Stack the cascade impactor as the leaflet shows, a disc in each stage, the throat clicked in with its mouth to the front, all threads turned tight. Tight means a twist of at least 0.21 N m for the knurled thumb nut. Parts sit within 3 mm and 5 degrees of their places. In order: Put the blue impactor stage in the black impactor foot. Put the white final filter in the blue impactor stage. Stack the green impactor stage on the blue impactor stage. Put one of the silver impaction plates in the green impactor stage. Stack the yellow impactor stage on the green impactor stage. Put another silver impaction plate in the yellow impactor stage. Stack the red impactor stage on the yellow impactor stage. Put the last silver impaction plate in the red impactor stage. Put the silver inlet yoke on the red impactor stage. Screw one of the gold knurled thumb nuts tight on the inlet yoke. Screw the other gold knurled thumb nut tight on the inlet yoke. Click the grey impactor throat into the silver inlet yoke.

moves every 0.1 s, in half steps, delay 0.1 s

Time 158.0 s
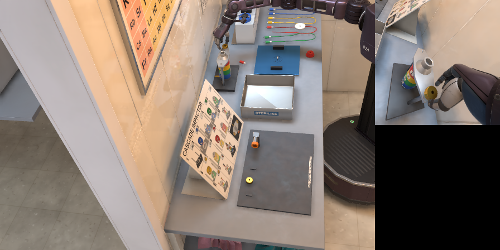C547 R499806665500600500421500439021t509514604i513559605m506536562r492534555l483533550e582762683

R511498470500494500500
R528498495500492500500t506509500
R545498522500492500500t503510499
R531498533498494500500t500503499
R502498522498494500500t498499500
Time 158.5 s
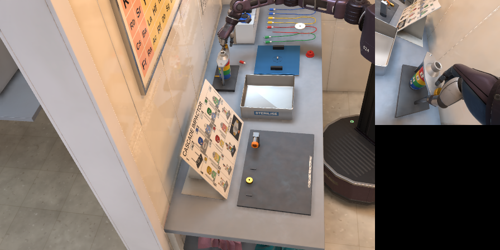C547 R506806664500600501425500434015t515521605i513560605m506536562r492534555l483533550e587763689

R479500506t498497500
R474500501i499498500
R484500499
Rt499499500
hold
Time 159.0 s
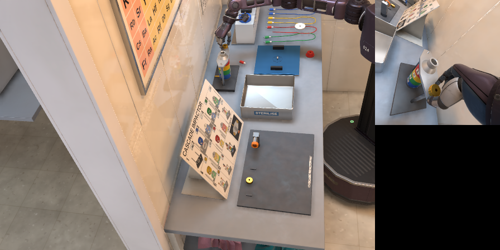C547 R501806666500600500426500433017t513518604i513561605m506536562r492534555l483533550e583763685

hold
hold
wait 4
R502498498500498500500t500505500i500495500
R502498500
Rt500505500i500494500
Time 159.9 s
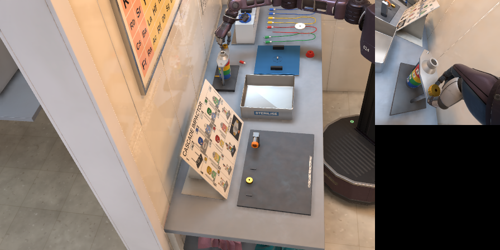C547 R501806666500600500426500432015t513520605i512559606m506536562r492534555l483533550e583763685

Rt500506499i501493499
Rt502521493i504478492m500500499r499500499l500500499
Rt504535484i506466482m500500497r499500497l500500498
R502498500500502500500t505539479i507462477
R504498497500504500500t505539479i506462477m500500497l500500498
R504496497500506500500t506539479i506462478m500500497r500500498l501500498
R502496500500506500500r500500498
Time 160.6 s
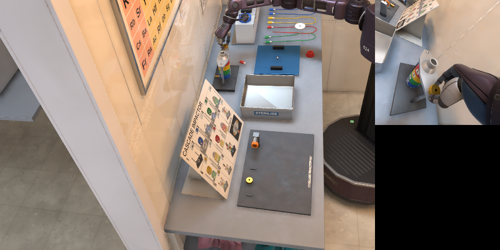C547 R501806666500600500425500433010t511523604i514556605m506536558r491534552l482533547e583763685

R502498500500508500500m500500497r500500498l500500498
R502498498500510502500
R502498498500512500500t507538479i507462478m500500497r500500498l500500498
R502498500502516500500
R502498500502520500500
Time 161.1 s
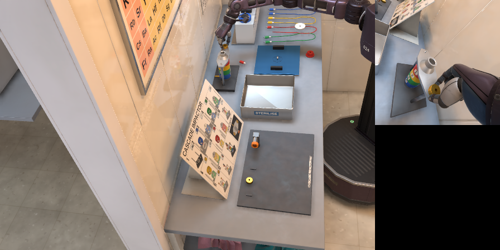C547 R501806666500600500420500440010t512523604i513556605m506536554r492534550l482533545e585763687

R502496498500526502500t507538479m500501499r500501498l500501499e513490514
R502498498498530500500
R502496498498532500500
R502498498500532500500
R502496498502532500500
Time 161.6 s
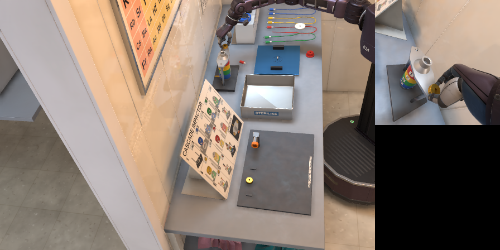C547 R501806666500600500409500459010t514524604i513556605m506537553r492534548l482534543e587761690

R502496498500526500500
hold
hold
hold
R502498498500514502500
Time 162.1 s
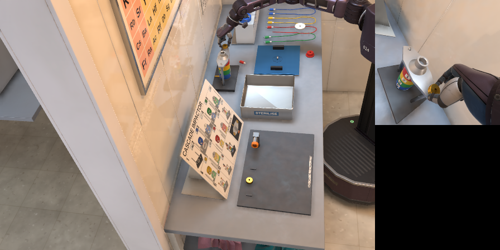C547 R501806666500600500403500475010t515523604i512556605m506537553r492534547l482534543e588761691

R502498498500530502500
R502496498500538500500t503538479m500501500r500501500l500501499
R502496498500538500500
R502496498502538500500
R502496498502536500500
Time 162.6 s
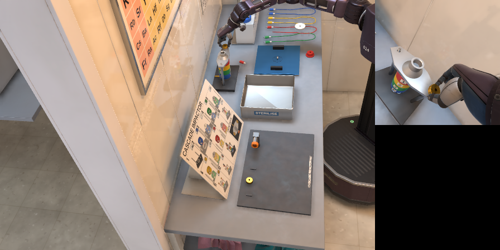C547 R501806666500600500400500501011t514524604i512556605m506538553r492535547l481535543e588760691

R502496498500524500500
hold
R502496500
hold
hold
R502498500500514500500
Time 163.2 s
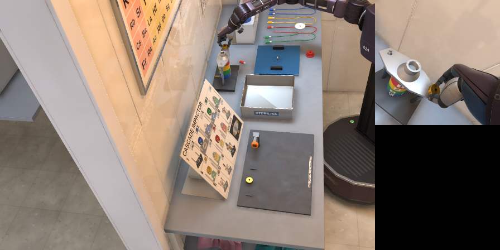C547 R501806666500600500401500515011t513524604i512556605m506538553r492535547l481535542e587760690

R502498500500528500500e494488489
R502496500500536500500
R502496500502538500500
R502498500502538500500
R502496500500536500500
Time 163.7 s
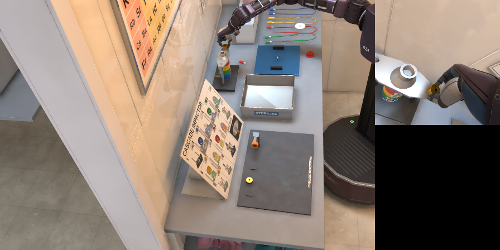C547 R501806666500600500408500539011t513524604i513556605m506538553r492535547l481535542e585758687

R502496500500522500500
hold
hold
R502496500500514502500
R502496500500528502500
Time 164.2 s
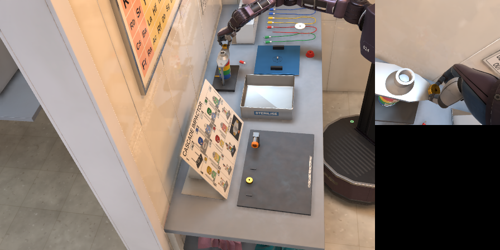C547 R501806666500600500414500552011t513523604i513556605m506538553r492535547l481535542e583758684

R502498500500534500500
R502498500500532500500
R504496499500522500500
Re497494493
hold
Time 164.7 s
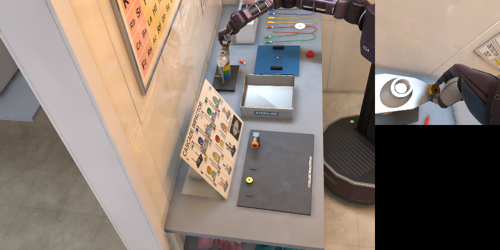C547 R501806666500600500429500571011t513524604i513556605m506538553r492535547l481535542e580758679

hold
hold
R502496500500504500500
R502496500500510500500e496490489
Re496492491
hold
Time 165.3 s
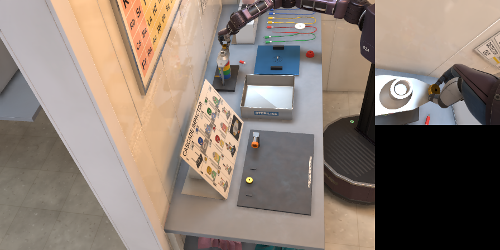C547 R501806666500600500431500573011t513524604i513556605m506538553r492535547l481535542e580756678

hold
hold
R504496499500490500500
R504496499500482500500
R504496499500476500500
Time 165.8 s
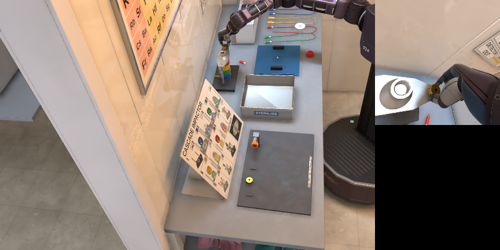C547 R501806666500600500429500571011t513524604i512556605m506538553r492535547l481535542e580756678

R502496500500476500500t503537480r500501499
R502496500500484500500
hold
hold
R502496500500498500500t500530487i506469485
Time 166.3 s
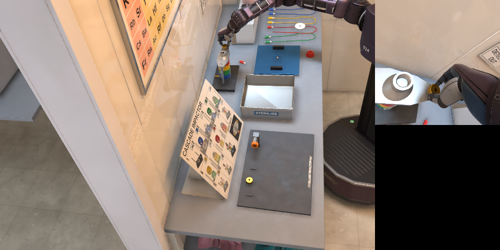C547 R501806666500600500421500561011t515524604i512556605m506538553r492536547l481535542e582756682

Rt500511497i502489497
R502498500500496502500t500499500i500501500
R504498499500490502500t500497500i500503500
R504498499500466500500t500496499i500505500
R502498500500440500500
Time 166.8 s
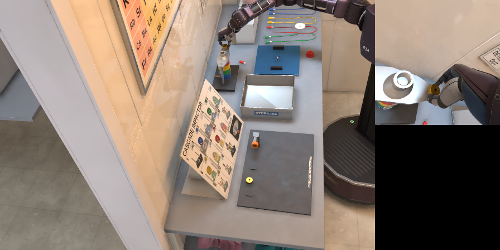C547 R501806666500600500417500556015t515521604i512559605m506538553r492536547l481535542e582757683

R502498500500426500500t500498500
R502498500500424500500t499498500i500499500m500499504r500499504l500499503
R504498499500422500500t499499501m500498506r500499503l500499502
R502498500500422500500i500499500m500498506r500498506l501498505
R502498500498422500500t499500500m500500505r500500503l500499502e500502500
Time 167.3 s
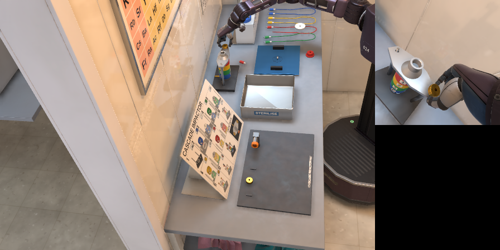C547 R501806666500600501400500495019t514517604i512560605m506536557r492535550l481534544e588759690

R502498500500422500500m500500504r500500503
R502496500500424500500r500500502l500500501
R502500498500426500500
R502500498498450502500r500500502
Rl500500501
